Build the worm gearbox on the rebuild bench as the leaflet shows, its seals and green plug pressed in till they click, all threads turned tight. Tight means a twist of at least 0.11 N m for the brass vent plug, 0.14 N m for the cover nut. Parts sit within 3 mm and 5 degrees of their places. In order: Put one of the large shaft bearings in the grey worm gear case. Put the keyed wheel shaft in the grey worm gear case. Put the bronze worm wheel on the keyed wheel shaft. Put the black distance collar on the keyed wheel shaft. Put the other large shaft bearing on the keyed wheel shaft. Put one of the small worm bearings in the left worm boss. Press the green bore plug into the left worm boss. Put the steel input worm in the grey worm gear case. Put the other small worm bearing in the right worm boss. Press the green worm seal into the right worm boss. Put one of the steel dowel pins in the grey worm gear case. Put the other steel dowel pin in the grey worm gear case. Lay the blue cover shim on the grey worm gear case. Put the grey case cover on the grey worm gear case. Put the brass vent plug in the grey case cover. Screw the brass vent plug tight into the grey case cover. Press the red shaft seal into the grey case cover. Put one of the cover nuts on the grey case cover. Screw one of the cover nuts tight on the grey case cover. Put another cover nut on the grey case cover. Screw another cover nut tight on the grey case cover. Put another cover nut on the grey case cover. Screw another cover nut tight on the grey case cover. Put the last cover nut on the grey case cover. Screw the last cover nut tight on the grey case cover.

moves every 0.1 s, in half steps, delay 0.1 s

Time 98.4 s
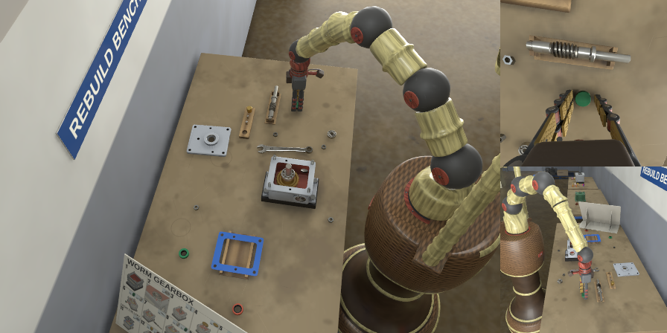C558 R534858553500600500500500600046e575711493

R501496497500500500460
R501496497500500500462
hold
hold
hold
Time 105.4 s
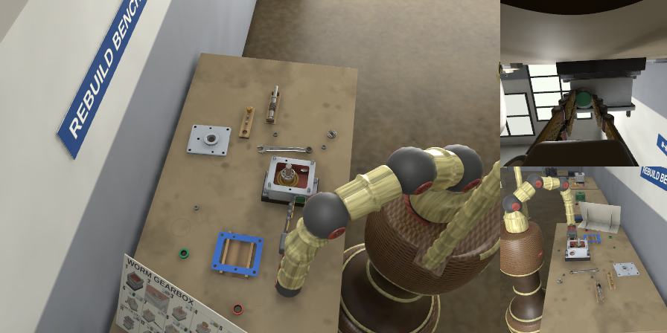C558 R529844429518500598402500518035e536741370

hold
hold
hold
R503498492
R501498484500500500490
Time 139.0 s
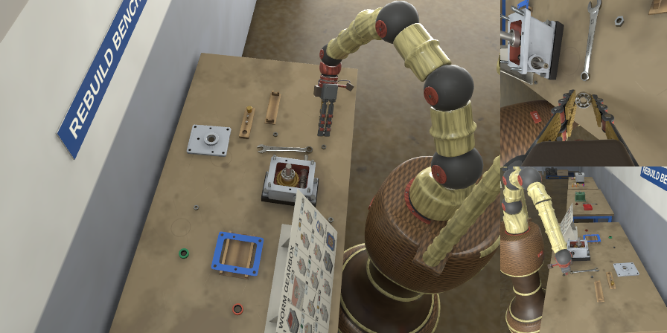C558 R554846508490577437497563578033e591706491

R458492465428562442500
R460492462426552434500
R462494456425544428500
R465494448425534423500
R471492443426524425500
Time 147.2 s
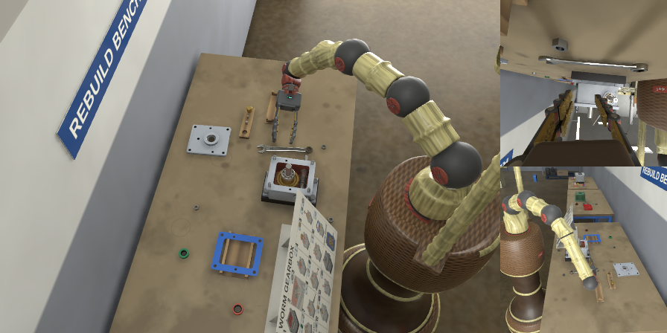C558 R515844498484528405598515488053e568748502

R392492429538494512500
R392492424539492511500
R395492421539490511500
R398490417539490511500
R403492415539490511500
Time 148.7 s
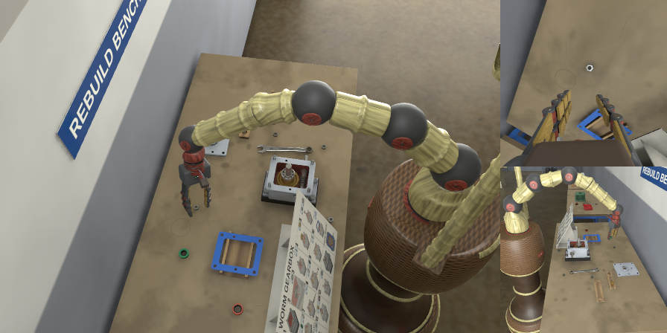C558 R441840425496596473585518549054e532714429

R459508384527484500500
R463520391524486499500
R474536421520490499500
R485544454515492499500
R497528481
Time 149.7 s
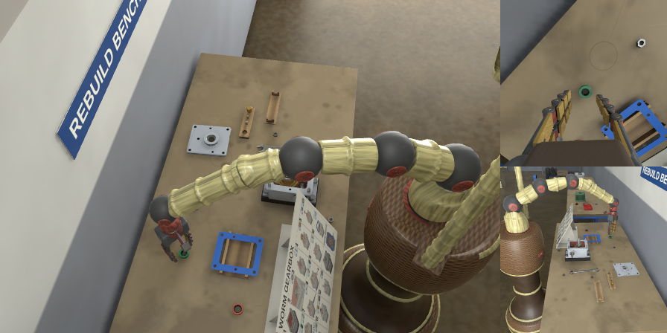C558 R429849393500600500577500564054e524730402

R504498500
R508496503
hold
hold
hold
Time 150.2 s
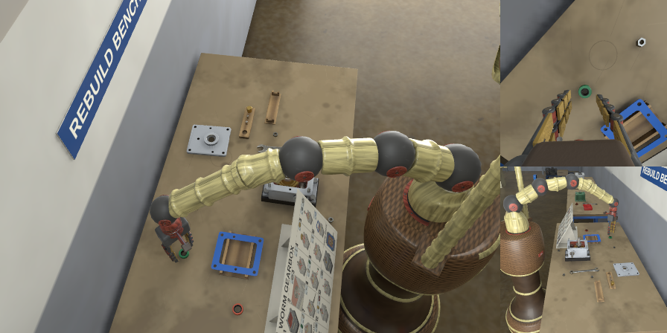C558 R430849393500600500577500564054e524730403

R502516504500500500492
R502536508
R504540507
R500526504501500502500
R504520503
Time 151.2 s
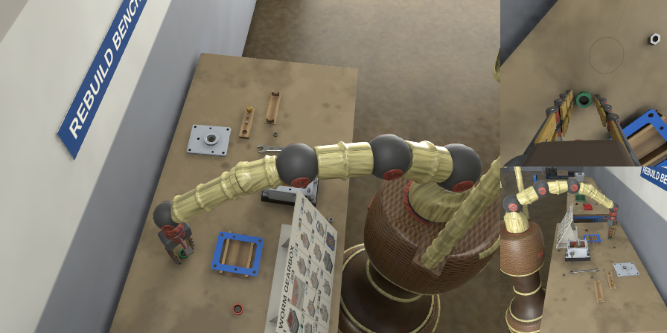C558 R430860394500600500577500564046e522738403

R504500500500500500490
R504500500500500500490
R504500500500500500460
R504500500500500500464
hold
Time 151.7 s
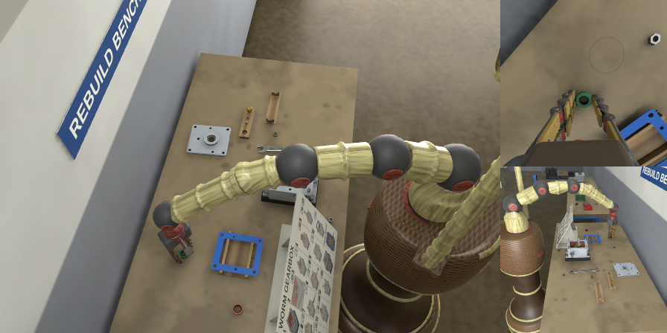C558 R429860394500600500577500564036e522738403

hold
R505500502
hold
hold
hold
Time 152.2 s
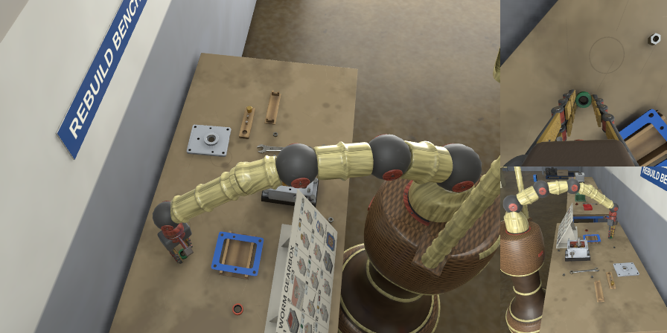C558 R429860394500600500577500564033e522738403

hold
hold
R508472507496502502500
R513444521492502502500
R521430554484504504500
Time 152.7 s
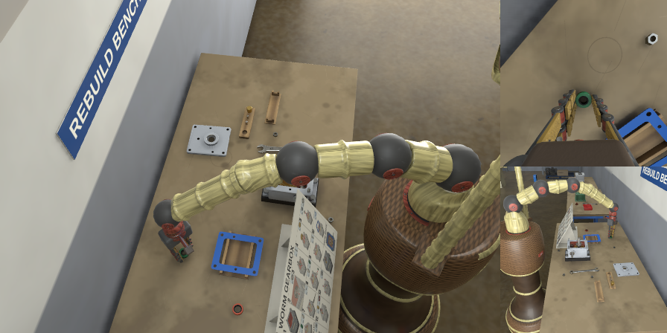C558 R430857395499600499577501563033e523736403

R538442588479506502500
R545462612474508502500
R546476618472508503500
R546490618470508502500
R547494615470510502500
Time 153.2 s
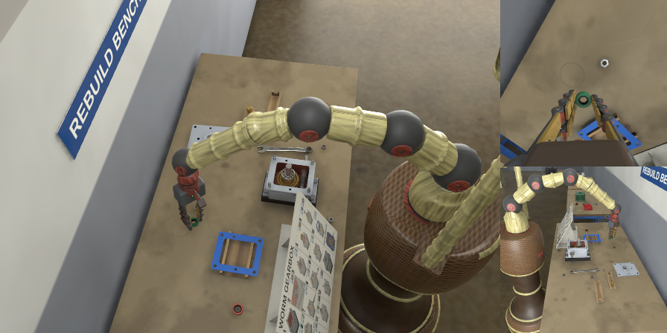C558 R440846421495597477581517556033e530719423

R553496614469510500500
R559494613467508501500
R567494610467508501500
R575496603467510501500
R581496598466510499500
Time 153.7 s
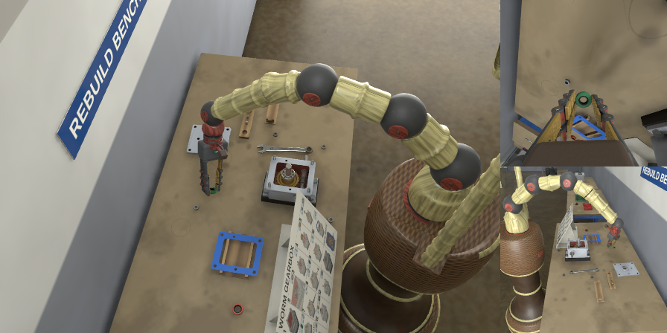C558 R455846452491586449585534541033e537719451

R584496596463508498500
R591496591463506498500
R595498586463506498500
R598496583464506496500
R600496579464506496500
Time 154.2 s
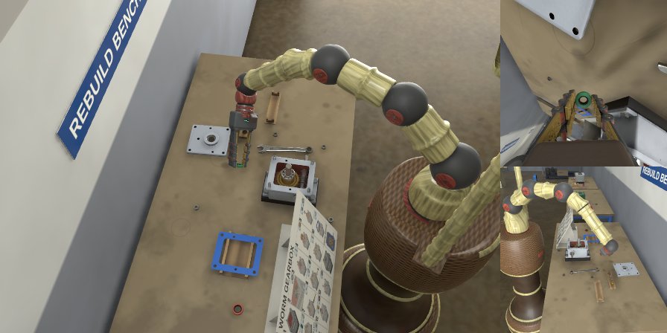C558 R479846477486564424587544521033e549728476

R605496575464504496500
R608496571464504496500
R609498568464504496500
R611498565466502495500
R617498558468500494500
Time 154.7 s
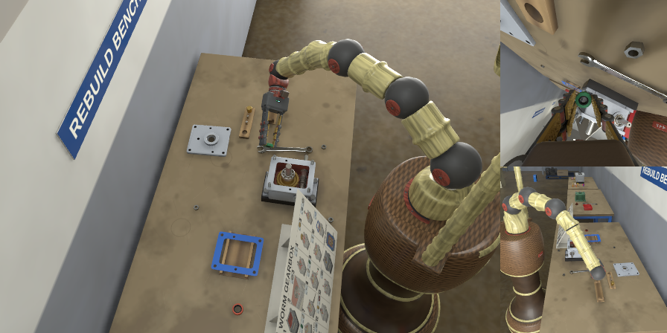C558 R508845497482536408589545500033e564744498

R617496546469500496500
R614498521470500495500
R605498494475498495500
R574498451478498496500
R541498417479498495500
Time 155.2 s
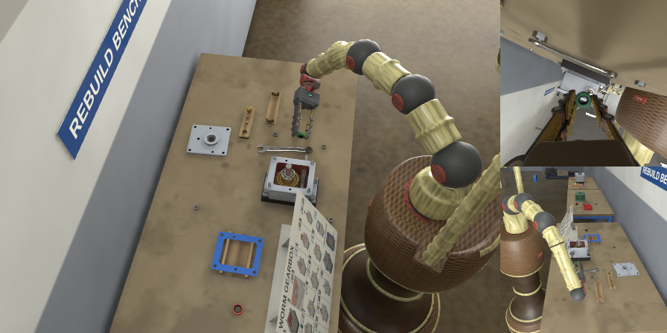C558 R538845504481510402590541487033e580756510

R513498406484496495500
R498498420489496496500
R494498454
hold
R501498497
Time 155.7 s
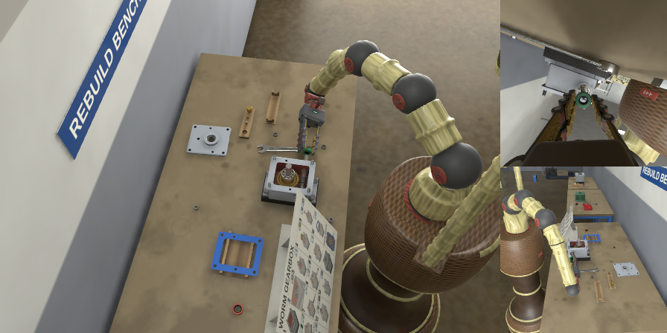C558 R540844486482500402591538483033e578754507

hold
hold
hold
R499496494
R497496495
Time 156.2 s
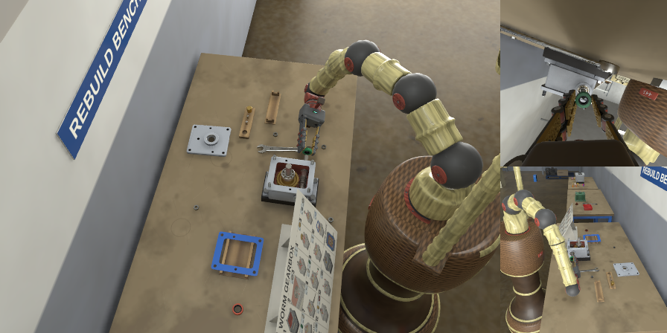C558 R540845486483500402591538484033e578753507

R497496495
hold
hold
hold
R502496486
R502494477499500498500
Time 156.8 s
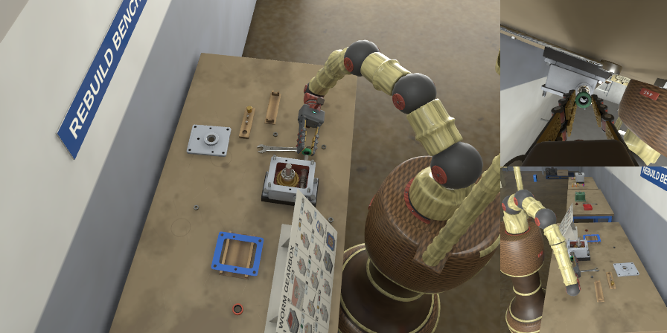C558 R539844486483500402591538484033e578753506

R501494479497500490500
R500496487497500481500
R500498491496500475500
R500496491496500475500
R501496488496500475500
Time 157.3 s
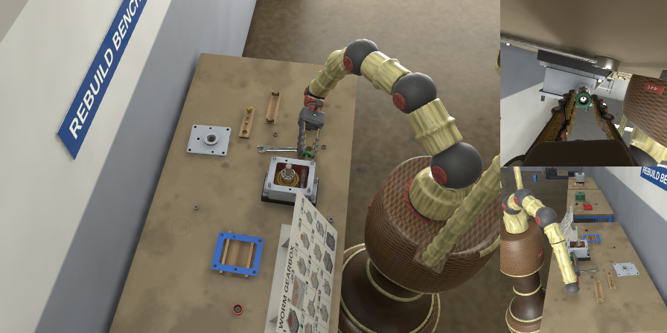C558 R539844482482500402595526483033e577751506

R500496487495500476500
R502496486494500474500
R501496484495500476500
R499496485497500486500
hold
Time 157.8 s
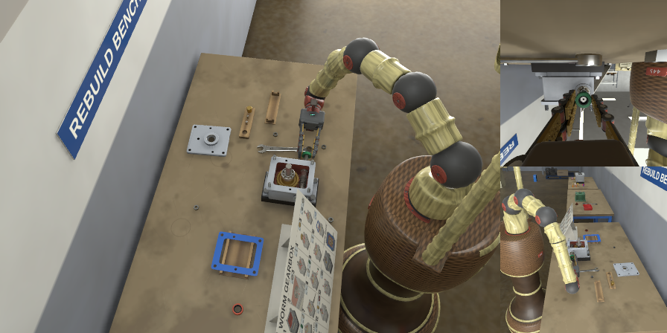C558 R539844482482501402598502482033e577750506

R502496495
hold
R502496495
R499496480
R495496464
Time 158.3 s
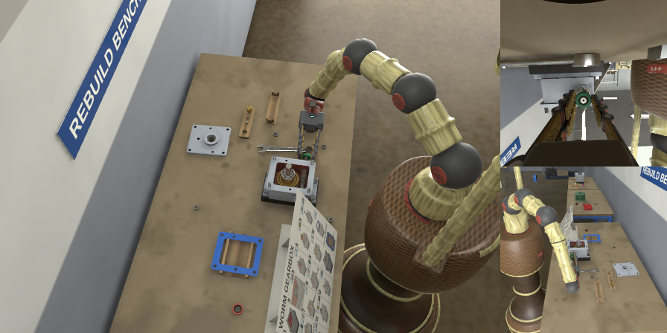C558 R539844480482500402598500482033e576750505

R494494456
R495494460
R496496470
R498496479
R499496485
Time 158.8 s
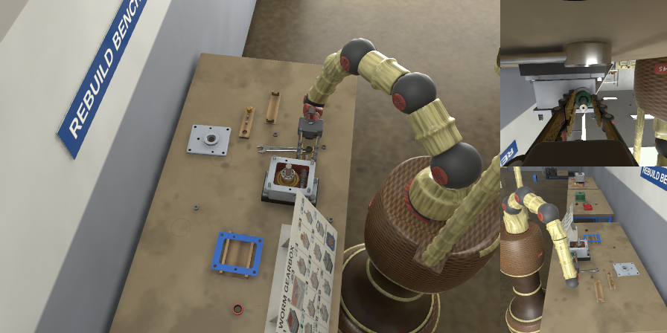C558 R537844472482500402598501482033e574748502

hold
hold
R501496488
R501496493499500498510
R501496493499498498508
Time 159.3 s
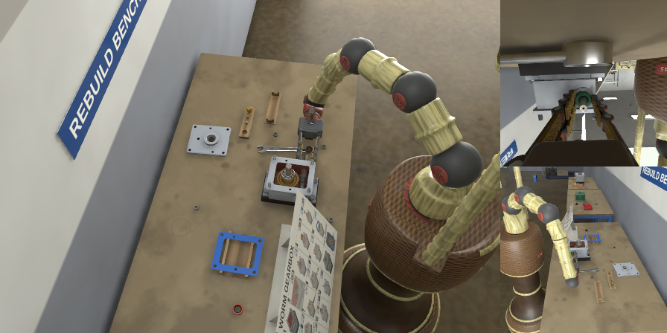C558 R537844472482500402598501482033e573747502

hold
hold
hold
hold
R500498496
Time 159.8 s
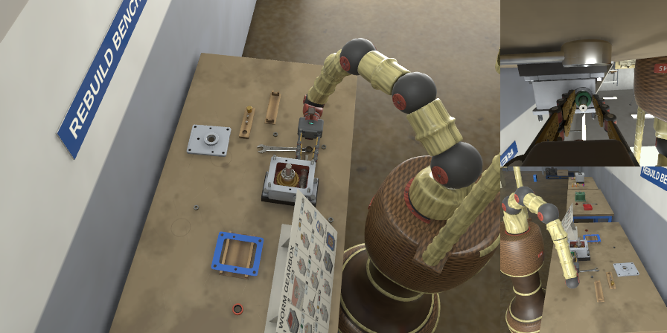C558 R537844472482500402598500482041e573747502

R504498507
R505496520
R505496518
hold
hold
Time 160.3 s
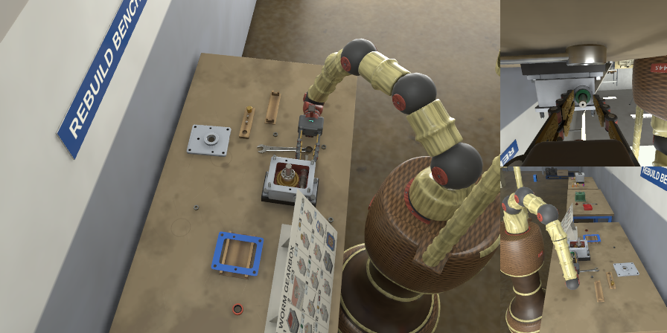C558 R538844475483500402598500483041e574749503

R499498498500500500479
hold
R501496497
hold
hold
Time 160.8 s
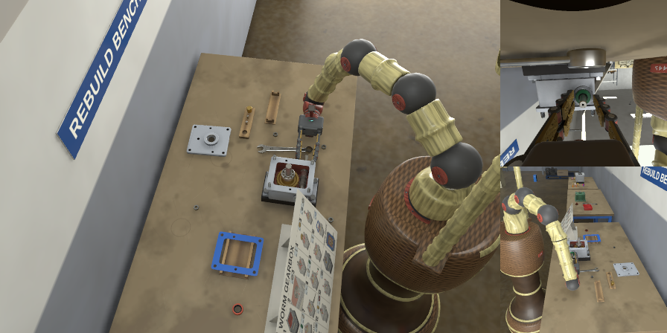C558 R538844475483500402598500483041e574749504

hold
hold
hold
R500498496
R499498485
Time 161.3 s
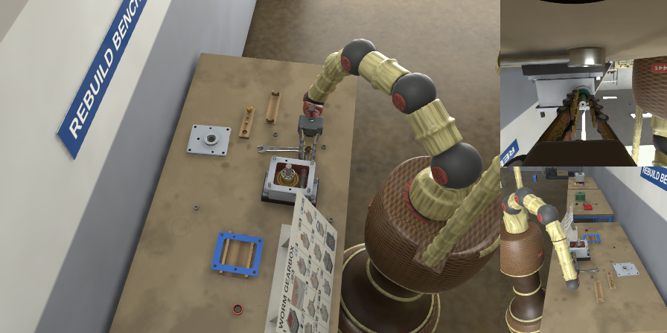C558 R538844475483500402598500483020e574749504

R496496475
R496496470
R496496466
R494498456
R493498450500500500500
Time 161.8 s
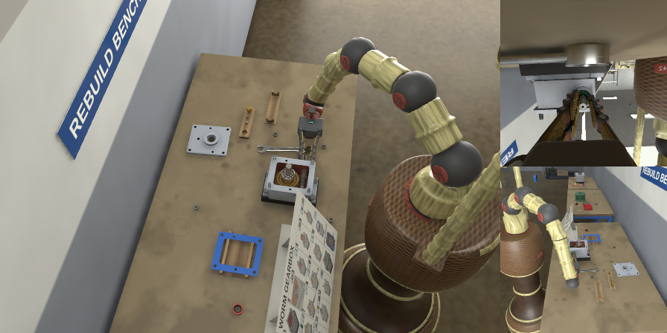C558 R538844473482500402598500482020e573747502

R493498447
hold
hold
R500498478
R504498507
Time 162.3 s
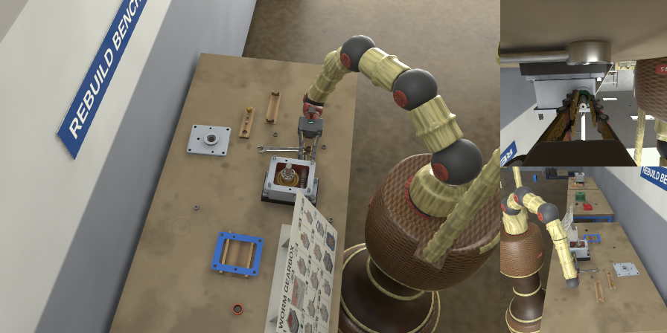C558 R537844473483501402598500483021e573746502

R509498540
R511496571502500504497
R504496592516500514500
R487494594535498525500
R458488581552494537500
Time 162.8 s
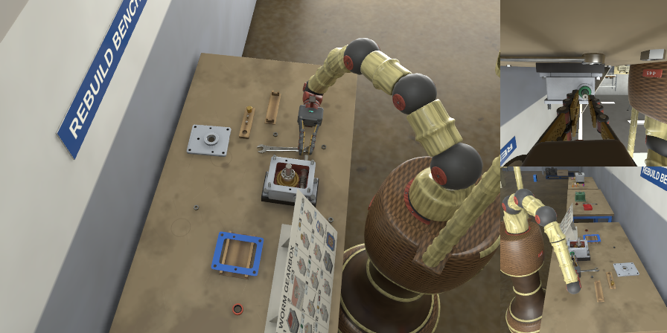C558 R538844488483507402598508483020e577750506

R435484566564488542500
R422480555569480544500
R424482549568474542500
R425484547566470538500
R426484544565466536500
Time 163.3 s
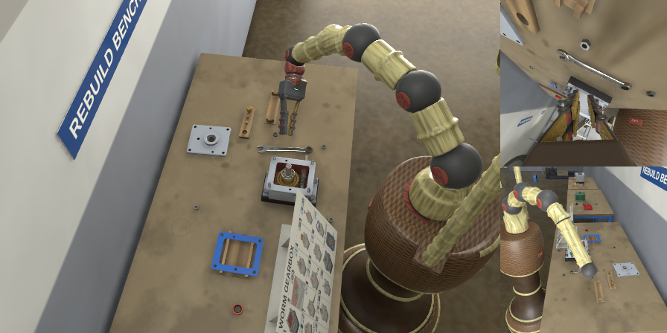C558 R520841506486556418587546517017e573731500

R425482542565460532500
R426482540565456527500
R421486540564452521500
R418490541564450515500
R415500545561446510500
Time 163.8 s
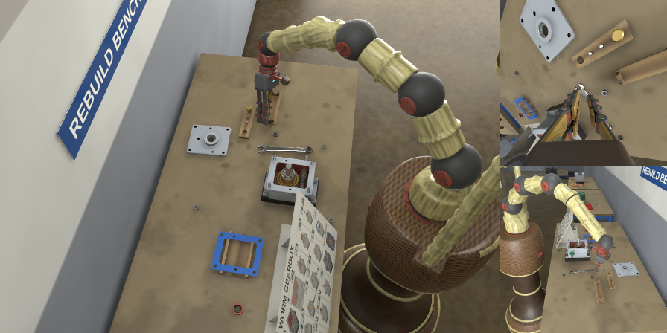C558 R499838519493591459555538574017e565715485

R415510545559446506500
R437528534547456501500
R461538520535468498500
R487528509520484499500
R501508502
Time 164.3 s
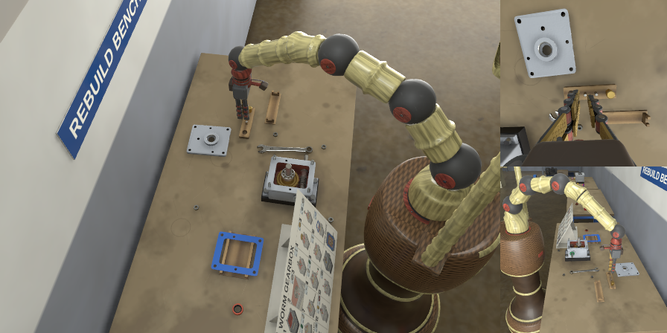C558 R481844529500600498518502598017e553717474

hold
R508500498
R504504500500500500500
R504520500
R507538501
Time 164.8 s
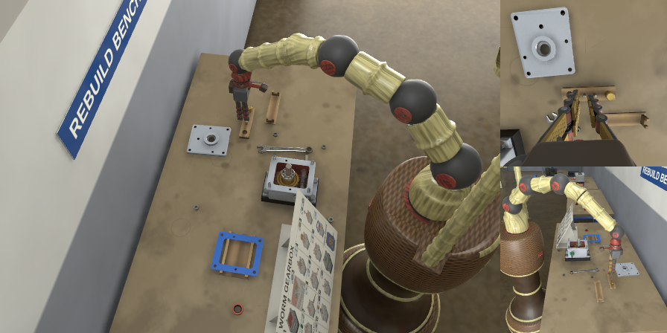C558 R481845529500600500517500598017e552717473

R509540500
R506530499
R504522498
R504522498
hold
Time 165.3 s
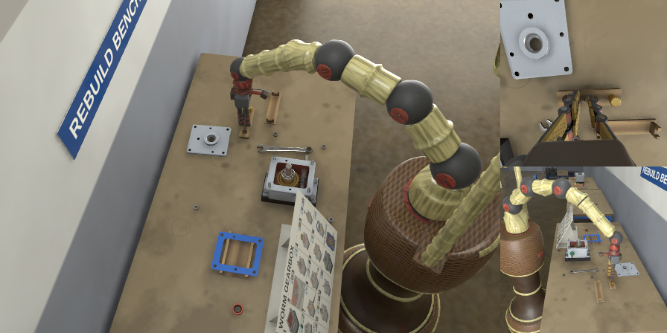C558 R482855529500600500518500598017e551723475

R502502499
hold
R504496498500500500483
hold
hold
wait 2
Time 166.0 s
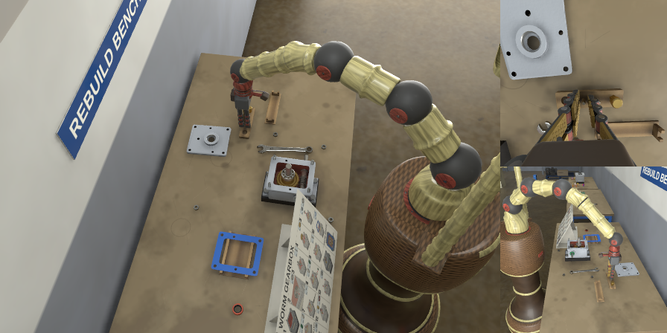C558 R482856529500600500518500598016e550724475

hold
hold
hold
hold
hold
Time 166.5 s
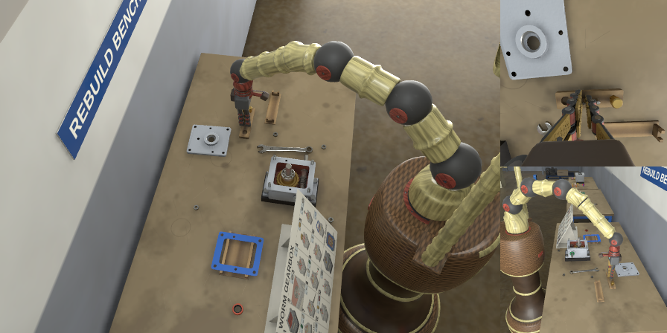C558 R482856529500600500518500598007e550724475

hold
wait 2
R503496501
R504496503
R504496504
hold
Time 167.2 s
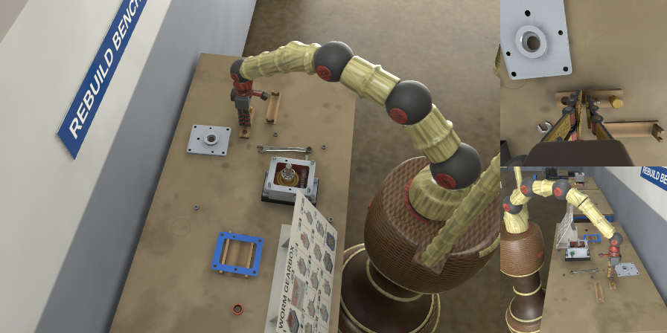C558 R482856529500600500518500598006e550724475

hold
R505468502
R509440495502502499500
R518416473502508499500
R527414444500512500500
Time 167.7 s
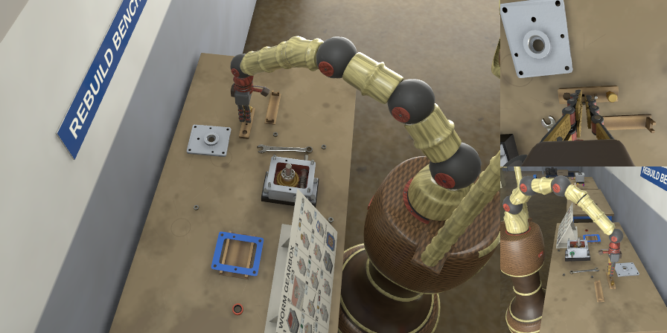C558 R483848528500600500519500598006e552720474

R533416423500514500500
R538424411499514498500
R540430406497516499500
R542434405496518497500
R543438404496518497500
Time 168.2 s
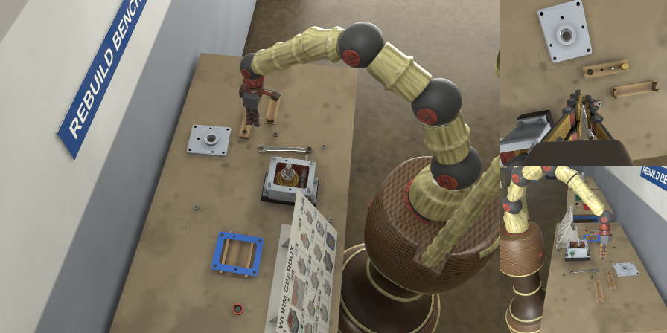C558 R492828506499600501533499595006e562695460

R545440403497518499500
R546440401497520499500
R547442398497520499500
R545446399499520498500
R545450399499520498500
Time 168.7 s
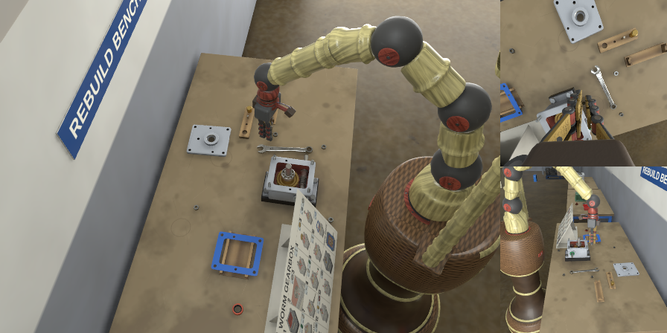C558 R504812480499600501549500587006e576677442

R548460395496520497500
R550470394496518497500
R550490394497518499500
R547514398497516499500
R539548418497514499500
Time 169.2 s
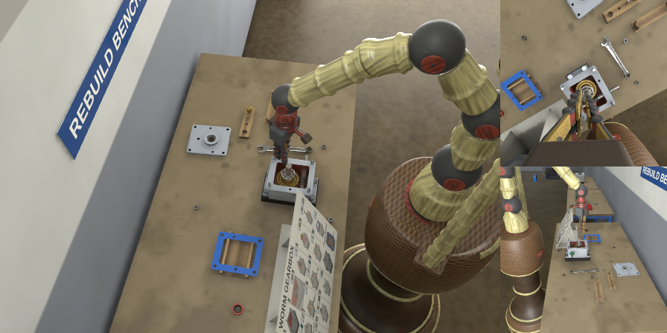C558 R516806451500600501563499577006e590666427

R527576442497514499500
R515580468497512499500e448524504
R507564487498508501500e454524507
R505534497e473516505
Re490508503
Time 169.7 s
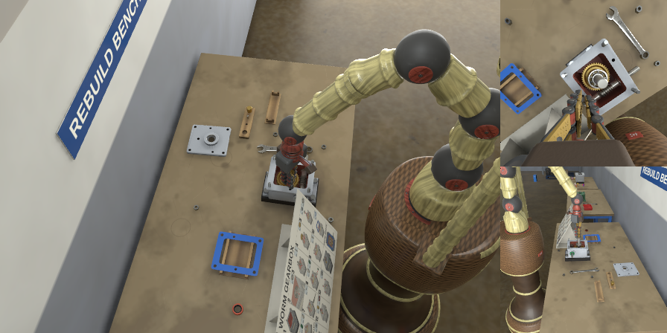C558 R520824440501600500571499571006e584670424

hold
hold
R499508498
R497516495500496500500
R500514496500472500500
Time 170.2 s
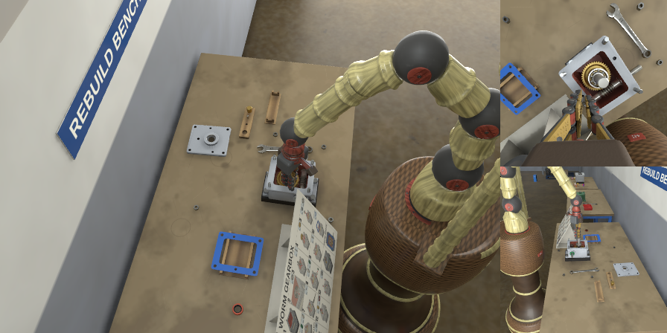C558 R520825439500600500571500571006e583671424

R502506499500446500500
R504502500500434500500
R504500498500430500500
R504502498500430500500
R504502498500432500500
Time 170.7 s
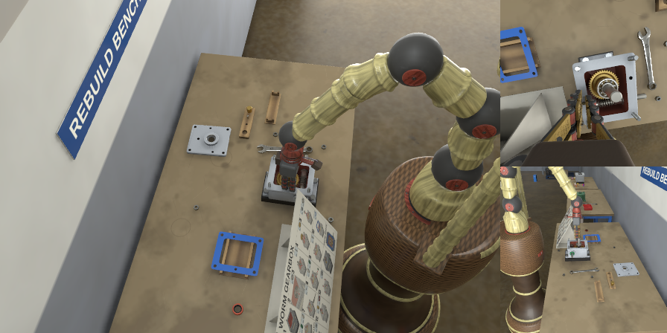C558 R520827439500600500525500597006e581673424

R504504498498432501500
R504502498500436500500
R504502500500460500500
hold
R503500501500498500500
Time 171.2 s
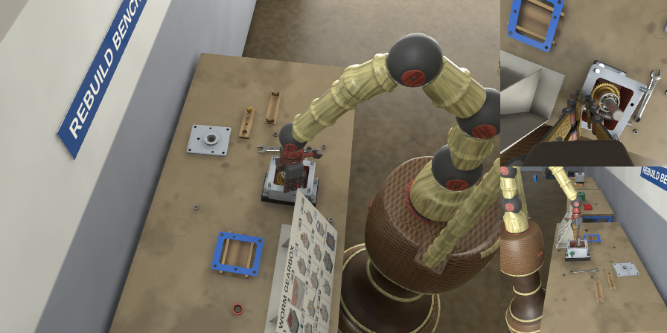C558 R520828439500600500475500597006e580673424

hold
hold
R503502501498540501500
R503504501498578501500
R503506501500594500500
